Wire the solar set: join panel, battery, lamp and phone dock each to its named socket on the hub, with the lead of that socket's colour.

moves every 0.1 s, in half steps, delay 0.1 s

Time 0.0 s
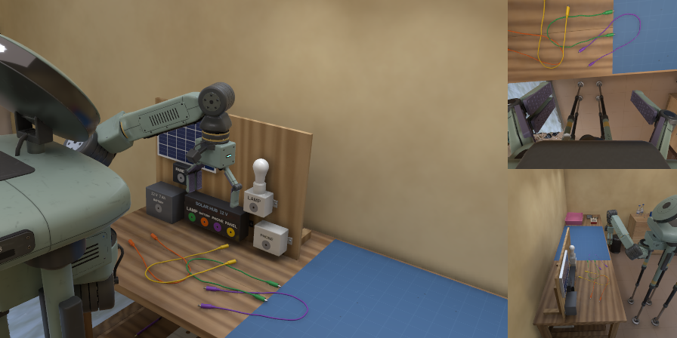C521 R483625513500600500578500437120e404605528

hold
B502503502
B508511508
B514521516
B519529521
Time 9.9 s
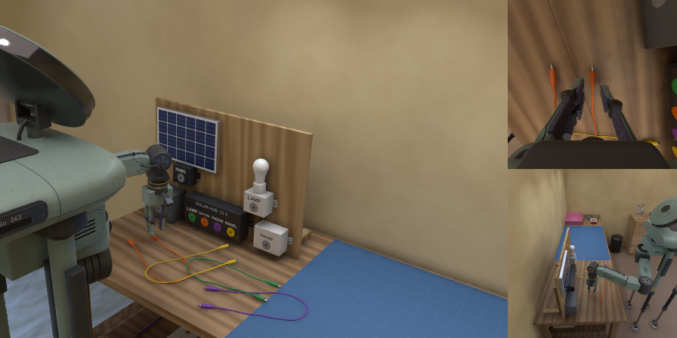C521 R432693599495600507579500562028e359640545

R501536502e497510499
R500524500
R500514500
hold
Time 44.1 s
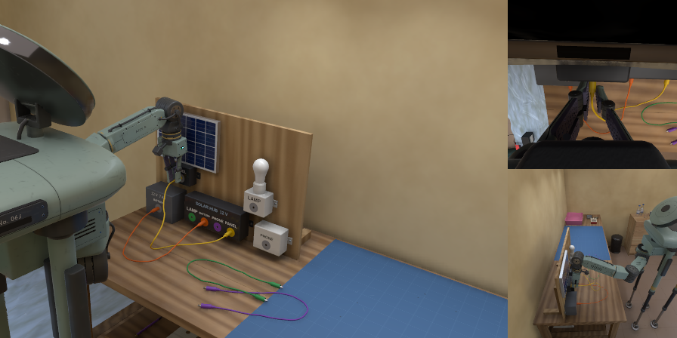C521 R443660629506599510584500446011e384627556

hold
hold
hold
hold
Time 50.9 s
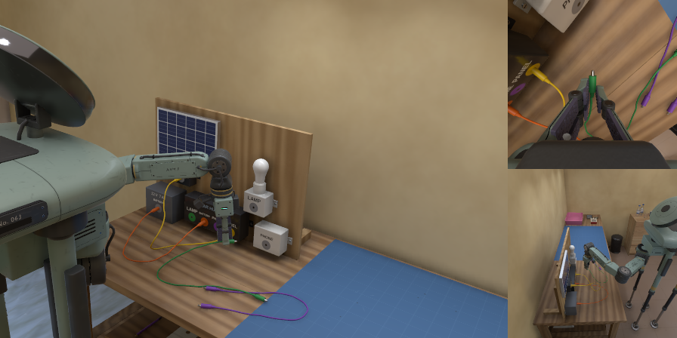C521 R487683571510599502522499403011e392635560

R417502566500448500500e436494477
R417504566500450500500e443498478
R416506568500452500500e448500478
R418512567501458502500e456504480
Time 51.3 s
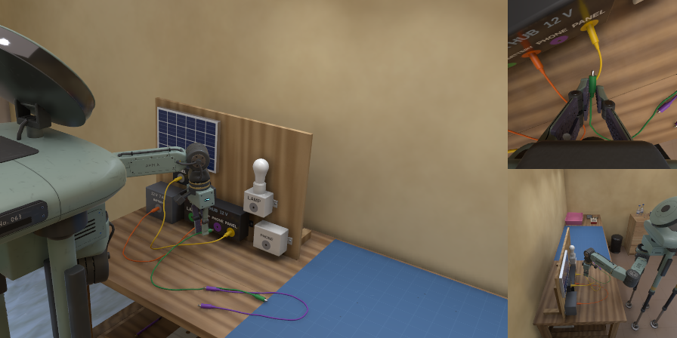C521 R469684585509599505558499418011e378634555

R421516568503462501500e461508482
R427520567502468499500e467508484
R438520564500476500500
R468522555501486502500
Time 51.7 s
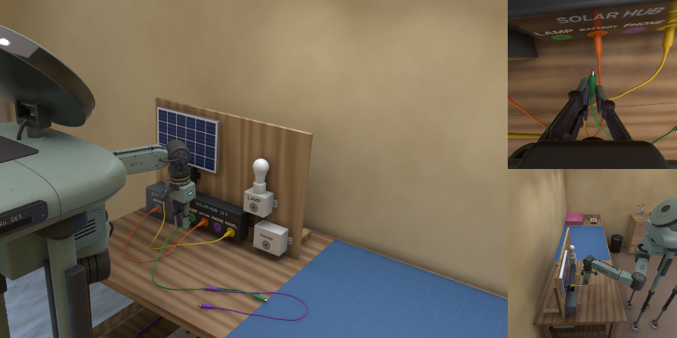C521 R452687600507599508579499438011e369636551

R497520542501494502500
R512510523
R507502510
R502500504502500499500
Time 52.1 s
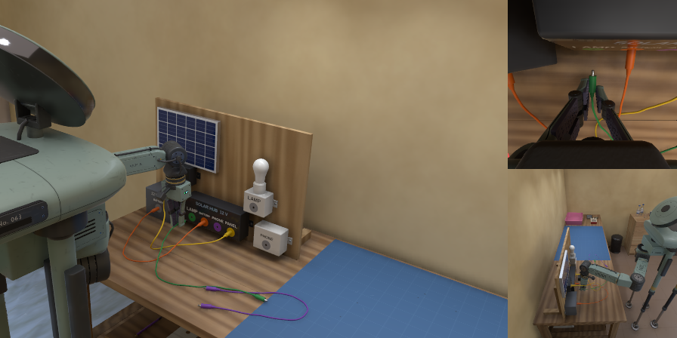C521 R449691609506600508583500444011e371638552

hold
hold
hold
R510498511498496501500
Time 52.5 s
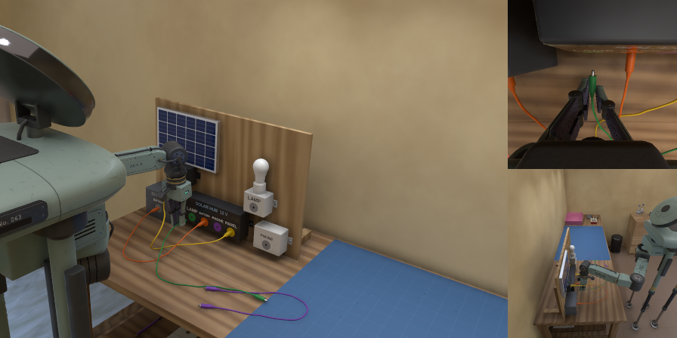C521 R449691610506599509583500444011e371638552

R517498520498494501500
R518500522
R514500518
R510500515
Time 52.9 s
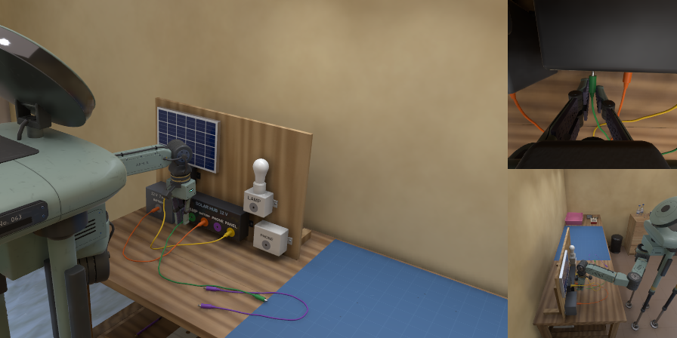C521 R452691613505600508584500446011e376638555

R509500513
R509500513
R510500515
R511500517502498499500e517494507
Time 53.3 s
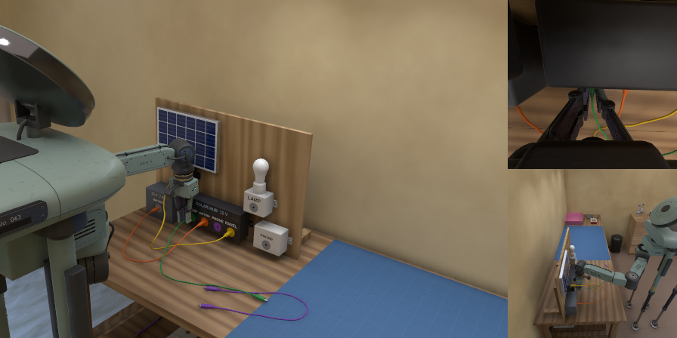C521 R454691616505600507584500446011e379638556

R514500518e517494507
R510500515e511494503
Re506502503
hold
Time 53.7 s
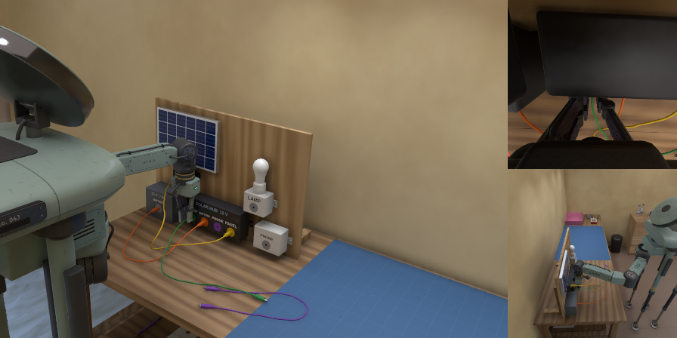C521 R454691617504600506584500446011e382637557

hold
R505500506
R500500500
R499500498
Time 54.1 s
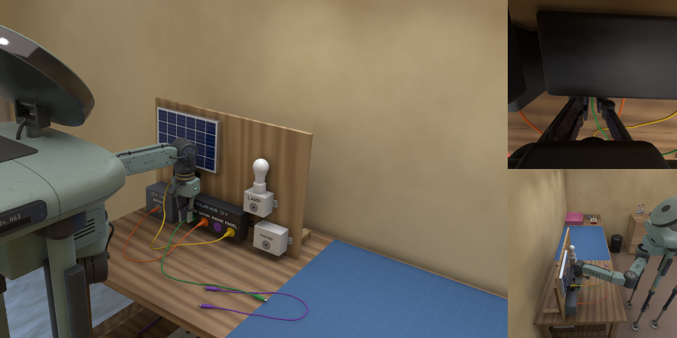C521 R454691617504600507585500447011e381638557

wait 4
R500498500
hold
hold
R499498498500500500517
hold
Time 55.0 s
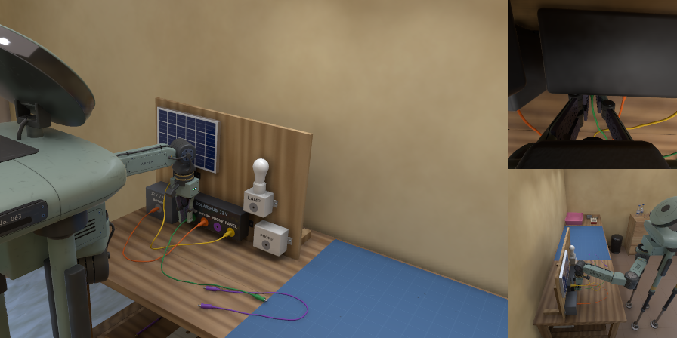C521 R454691617505600508585500447011e380638556

hold
hold
hold
hold
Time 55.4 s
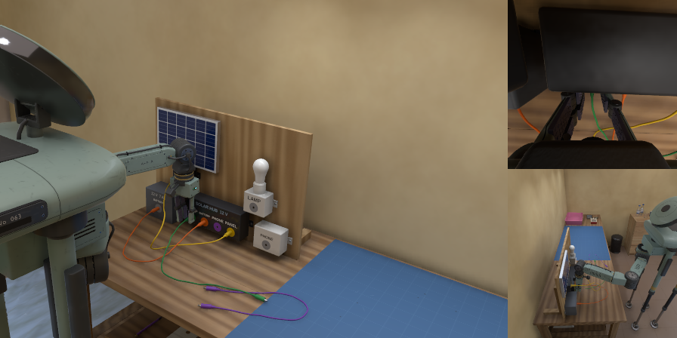C521 R454691616505600508585500447028e380638556

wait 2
R499476480
R502456456500504500500e480474488
R519456425500514500500e479470486
R541474402500526500500e489482492
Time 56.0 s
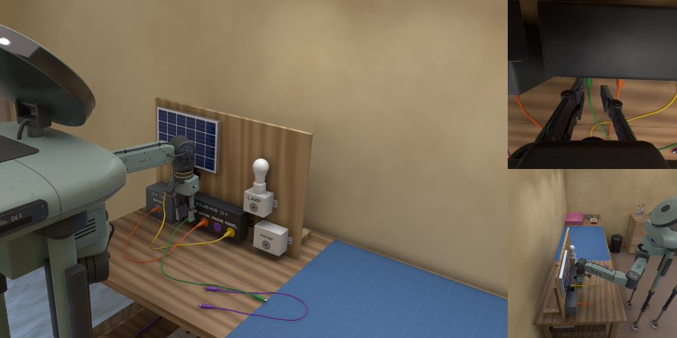C521 R454686612505599508584500446028e378635555

R557488389498540501500e499492498
R563494391498548501500e512498505
R568498393498556501500e523502510
R573500397498562501500e535506516
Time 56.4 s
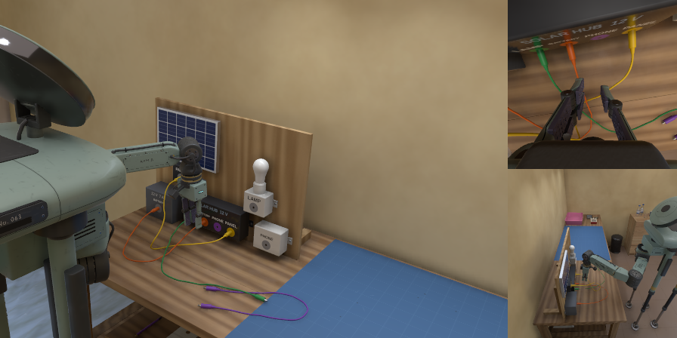C521 R465682590507599507567501426028e377633554

R576500400497566499500e549508520
R577500401497568499500e558508521
R578502403498568501500e567504521
R577502406498566501500e574506520
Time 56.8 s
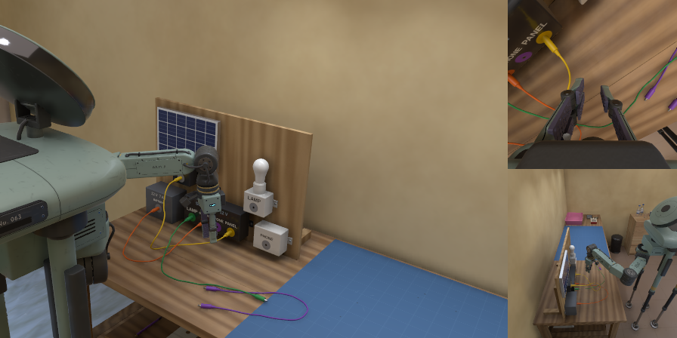C521 R481682569509600503526500403028e386634558

R577500406500564500500e579506518
R577502401499562498500e586506514
R576506400500556500500e590502509
R574510399500550500500e595504505
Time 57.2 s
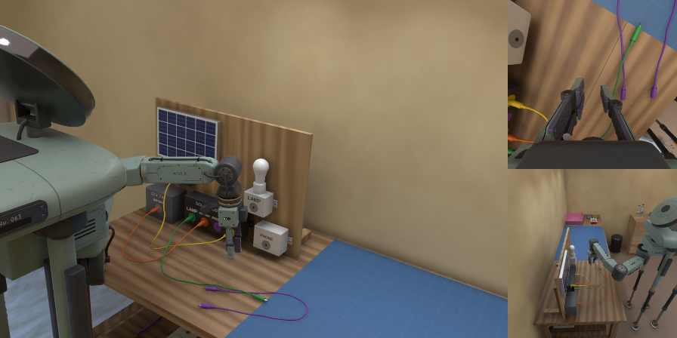C521 R499682545508600498473500404028e409634562

R564516410498536501500e586506501
R553526425497526499500e571510497
R532536454499514498500
R514540479499506498500
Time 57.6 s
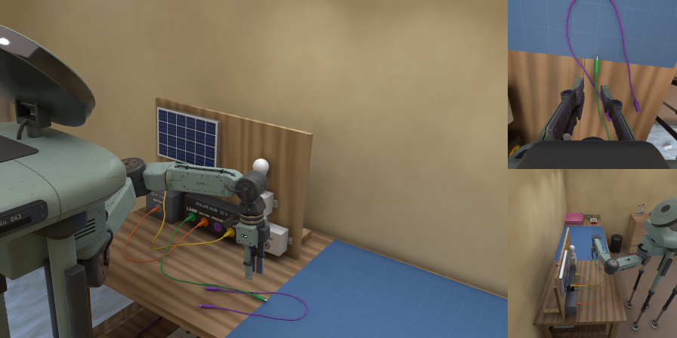C521 R511686529507600496451500413028e422635562

R503526494
R500510500
hold
hold
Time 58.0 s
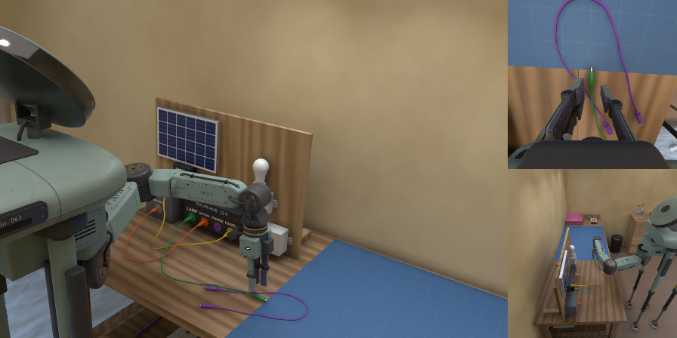C521 R513692526508600495448500414028e425638562

hold
hold
R521520489501500502495
R537540481
R531546482
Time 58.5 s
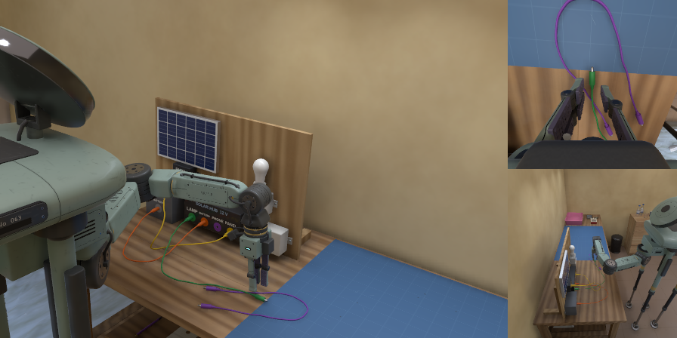C521 R515693525507600495449500414027e427639562

R512532494
R500516500
R495506503
R482502509e479496504
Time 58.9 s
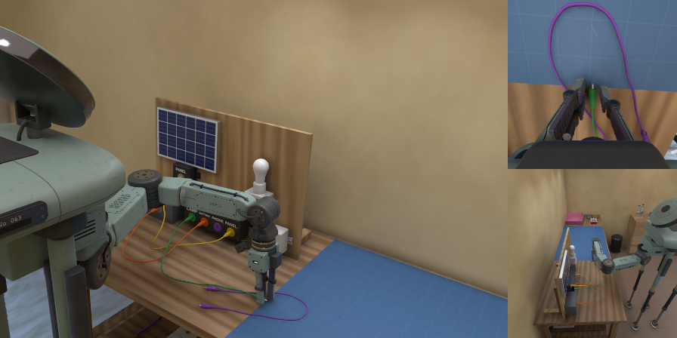C521 R519700523507600496448500414023e431643561

R474500516e467492506
R478502514e475500504
R486504507e481502503
Re492504502
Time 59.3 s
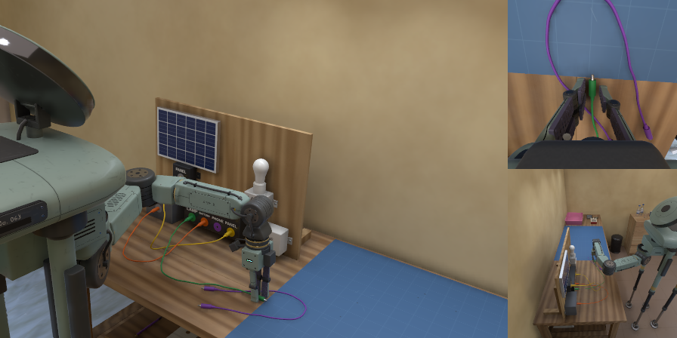C521 R515700525507600496448500414023e426642562

R496504502500500500500
hold
R498502501500500500477
hold
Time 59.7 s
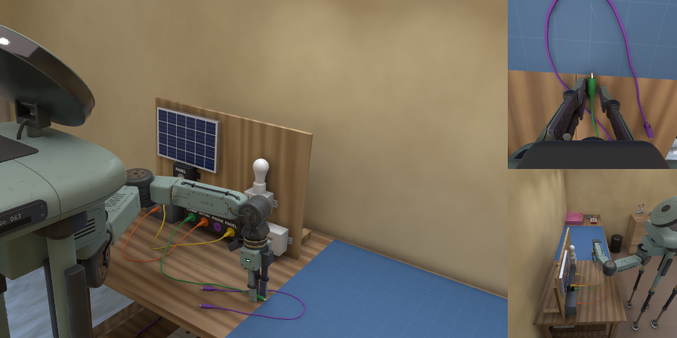C521 R514700526508600496448501415023e425643562

hold
hold
hold
hold
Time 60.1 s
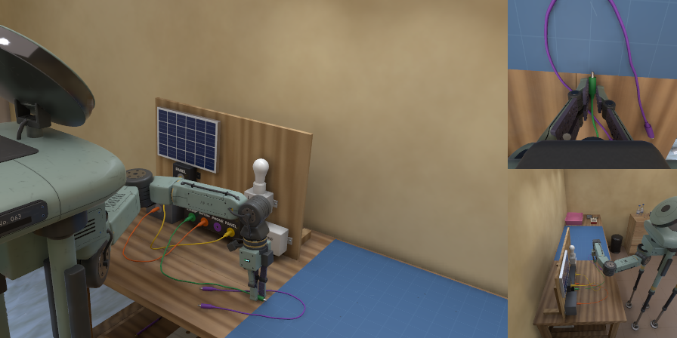C521 R514700526508600496448501414012e425643562

hold
hold
hold
hold
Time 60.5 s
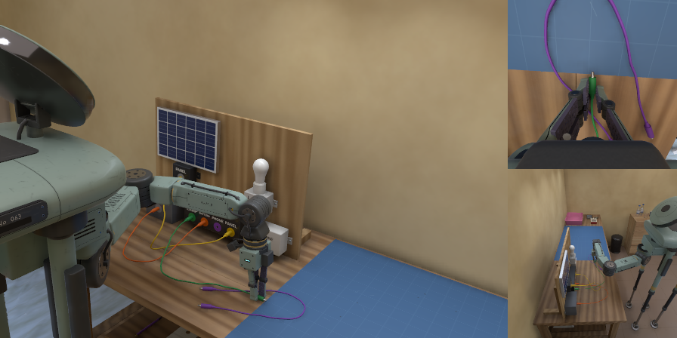C521 R514701526508600496448500414011e425643562

R499474503500496500500
R496448509502490499500
R488430529507472496500e478454498
R477428548511454494500e460442496
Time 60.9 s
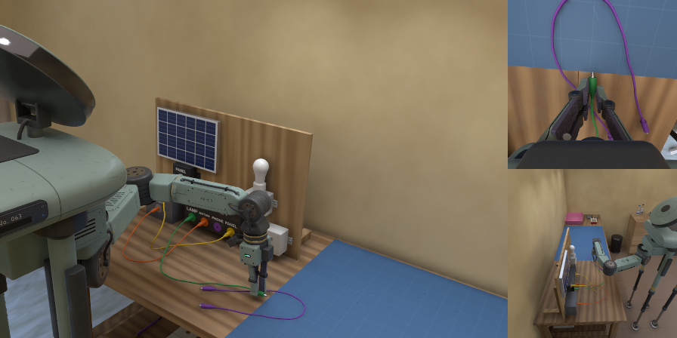C521 R513693527508600498453502412011e423637562

R472436559515440494500e462442493
R472444564519432497500e468440490
R474452563520428499500e482440487
R474456563521426501500e492440484
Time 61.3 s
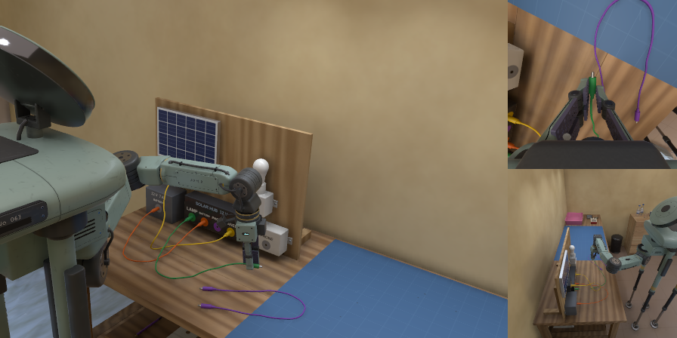C521 R508681538510599511491512401011e416628561

R475458565522424504500
R475458565522424507500
R479458567519428510500
R479456572517432511500e532456479
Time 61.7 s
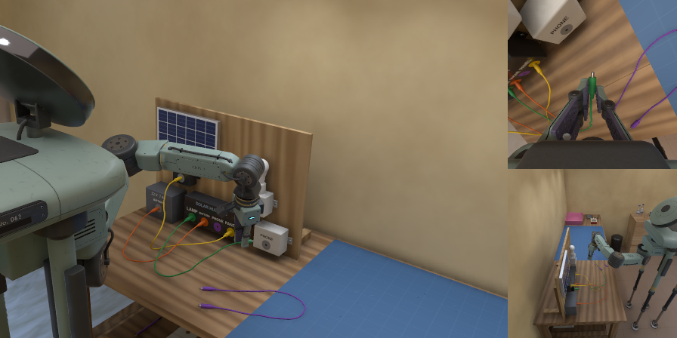C521 R503672552497596528543527414011e417616557

R486458577514440511500e533464481
R495464577512452510500e537478485
R510480567507470505500e539494493
R520494548504486503500
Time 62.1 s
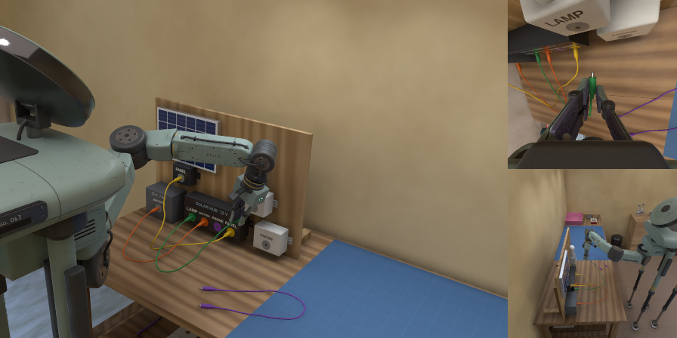C521 R500663570474591531574540446011e426609553

R518502527
R510502511
hold
hold
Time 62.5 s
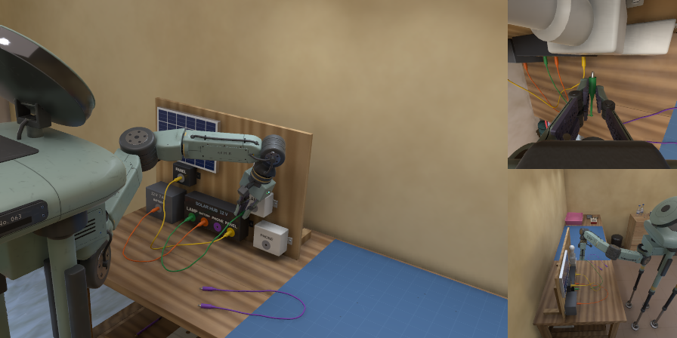C521 R503663575472591531576541449011e429610553

hold
hold
hold
R503502501
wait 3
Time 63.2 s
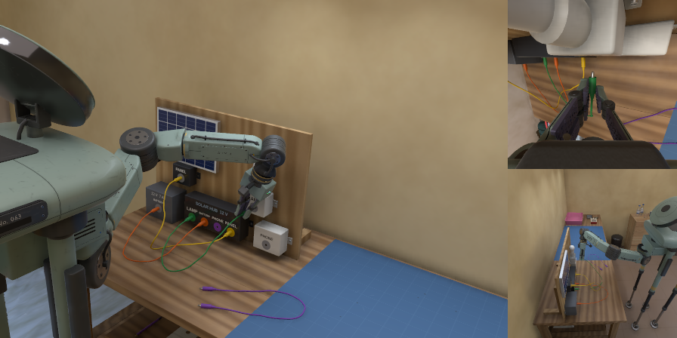C521 R503663575473591531576541449011e429610554

R505498509502496499500
R512498519502494499500
R515500519500494500500
R513500516
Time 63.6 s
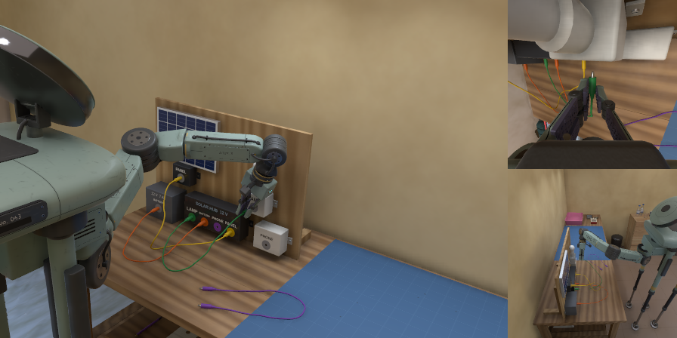C521 R504663577472591531577541451011e431611553

R509500513
R509500513
R510500515
R510500515
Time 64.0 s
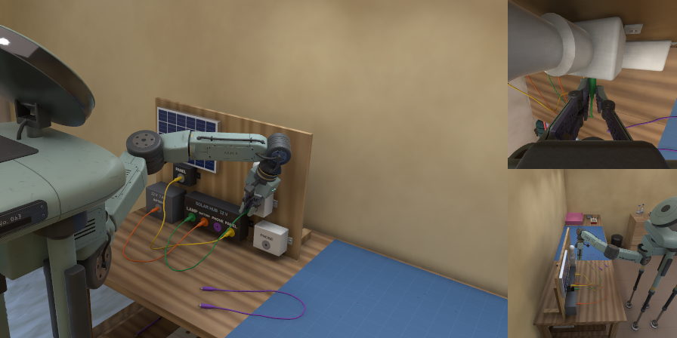C521 R507663581471591530578541452011e435613553

R511500517502502499500
R514500518
R510500515
hold
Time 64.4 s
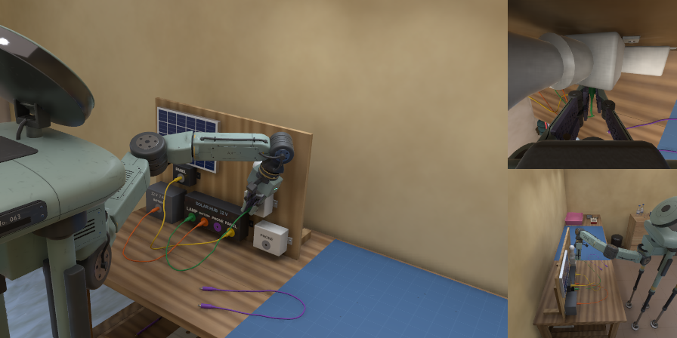C521 R508663582470591529577541451011e436613553

hold
R505502504e492490497
R499502498
hold
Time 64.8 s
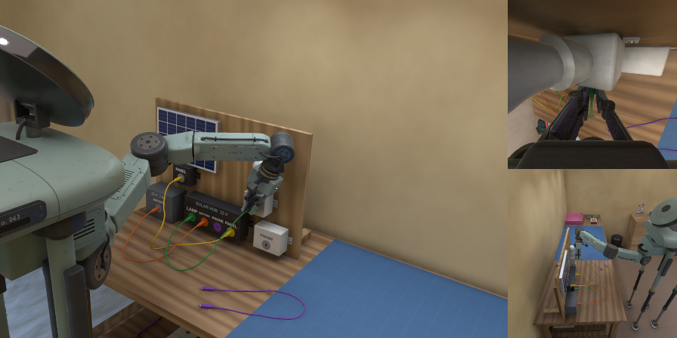C521 R508663582470591530577541451011e436613553

R499500498
hold
hold
R499500498500500500517
hold
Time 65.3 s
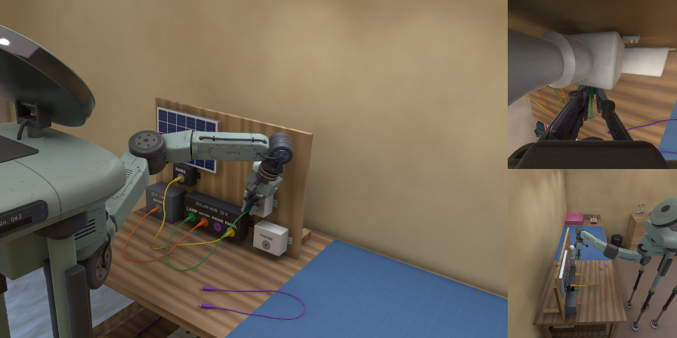C521 R508663582472591531577541451011e435612553

hold
hold
hold
hold
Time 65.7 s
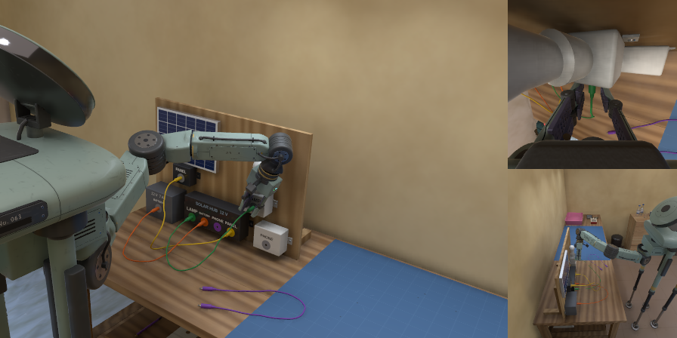C521 R507663582472591531577541451028e435612553

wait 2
R498480479
R493460456499508498500
R479462441496540497500
R463480438494570497500e404478507
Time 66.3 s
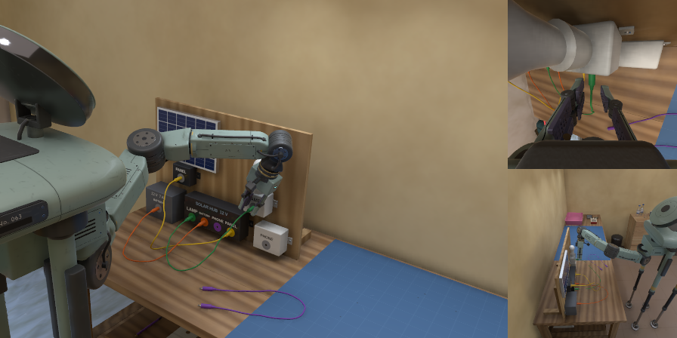C521 R507657576474591532575540447028e430608552

R460496444493588495500e388494511
R463506451491594496500e392518513
R470516459488594499500e405540516
R475520465488594499500e413552516
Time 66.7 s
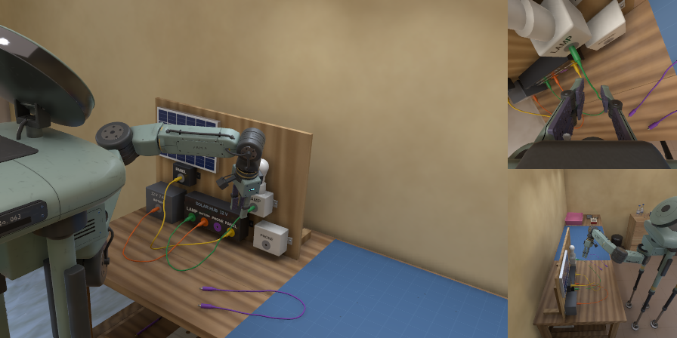C521 R499656565497593537536536414028e412609554

R477520469489594501500e425562516
R478520471490594503500e438568514
R482522473489596506500e453572513
R485522476489594506500e467566510
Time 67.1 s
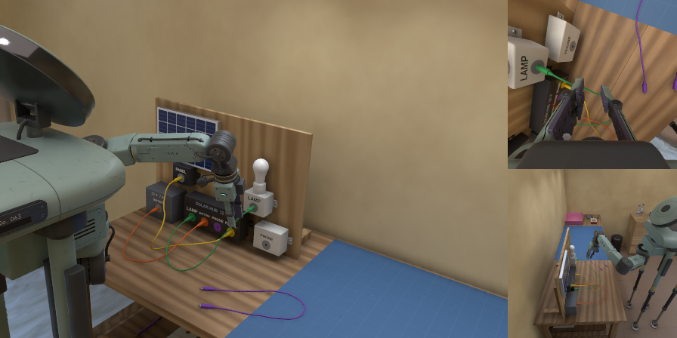C521 R494660558518595525472529409028e396621557

R486522478492592506500e482558509
R488522477493594508500e494554510
R488524477496596509500e512548510
R490524476497596511500e519542510
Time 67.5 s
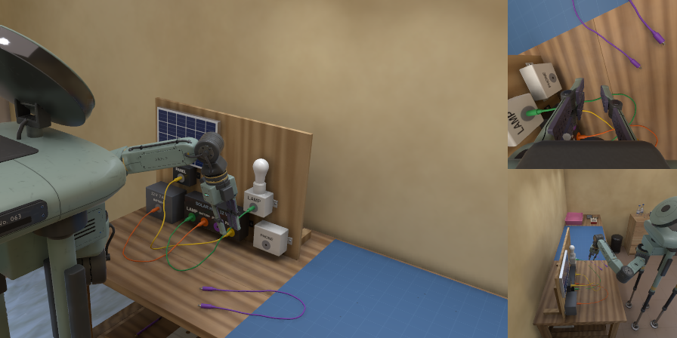C521 R491665553524597504418522447028e391634559

R490524476499596512500e525528509
R492524475501594511500e525498505
R492526475503592510500e519480502
R491526473503594510500e518468500
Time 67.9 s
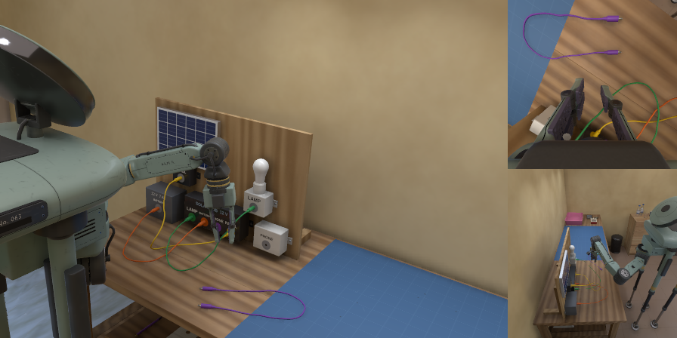C521 R489670548513599489402514512028e396639561

R490528472505594509500e517462498
R489528470505594506500e520474499
R489532465507594505500e521486501
R487536466509592504500e515482499
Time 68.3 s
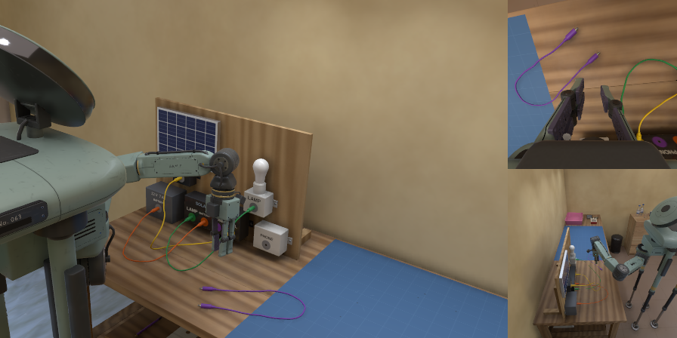C521 R487676542498599489432507573028e400633561

R486544464508588503500e512496501
R486550464507580501500e511514503
R491552473504552500500
R495542487503524501500
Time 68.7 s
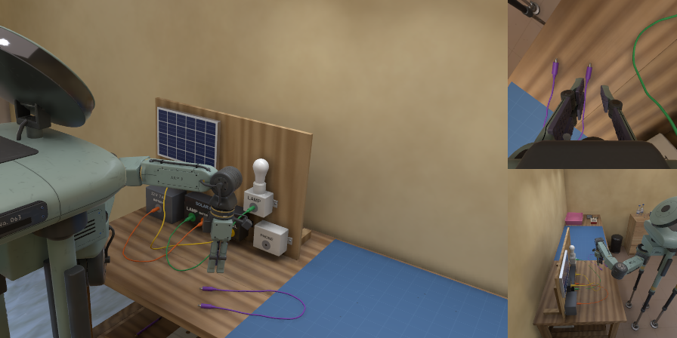C521 R484686534492600498490501599028e403632561

R497526495
hold
hold
hold
